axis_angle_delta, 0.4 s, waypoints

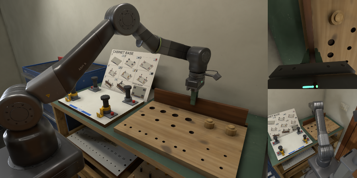R 677 -320 77, 0 0 -100, -100 -5 0, 16. Base. Camera -50 -575 443, 69 61 -37, 65 -76 -4

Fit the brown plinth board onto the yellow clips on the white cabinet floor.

position: -8.2 0.2 7.5; rotation: -0.45 -0.90 0.01 0.1; gripper: 0.0
base: 0.0 0.0 0.0
